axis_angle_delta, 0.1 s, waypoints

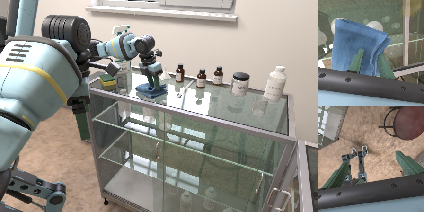R 360 -319 1149, 0 1 -100, 0 -100 -1, 110. L 664 131 999, 20 -2 -98, 41 -90 11, 34. Camera 406 -809 1453, 25 83 -50, 96 -28 0

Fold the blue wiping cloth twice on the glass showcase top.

right position: 0.0 0.0 0.0; rotation: -0.98 0.01 -0.19 0.3
left position: 0.3 -0.7 -0.1; rotation: 0.51 -0.86 0.04 0.8; gripper: 3.6
